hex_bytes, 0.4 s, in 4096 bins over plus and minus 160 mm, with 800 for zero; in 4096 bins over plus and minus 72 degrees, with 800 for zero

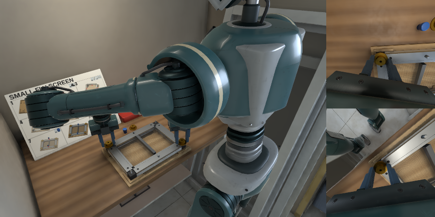R 58 601 679, 0 100 0, -98 0 -20, 35. L -262 602 677, 0 100 0, 93 0 36, 35. Base. Camera 1479, -2 54 84, 100 4 0

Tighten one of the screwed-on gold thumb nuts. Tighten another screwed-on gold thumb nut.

7FB7FF7ED8017FF6A0AF380580C7DC80180169DAF6800800800
